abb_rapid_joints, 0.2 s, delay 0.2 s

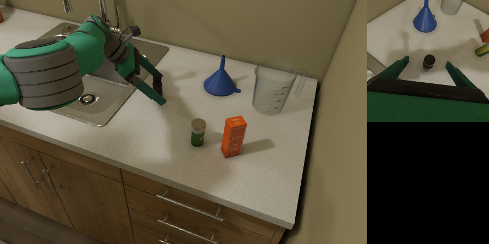R joints -23 97 -108 100 -128 77 -77, 441 626 38, 56 32 -77, 50 -87 0, 126. Camera 808 -105 678, -26 67 -70, 93 38 2
MoveAbsJ [-23.1,96.7,-108.0,99.9,-127.5,76.7,-76.7], vmax, fine, tool0;
g_MoveTo 126.2;

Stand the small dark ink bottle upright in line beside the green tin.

MoveAbsJ [-23.1,96.2,-108.4,98.7,-128.0,75.8,-77.2], vmax, fine, tool0;
g_MoveTo 86.2;
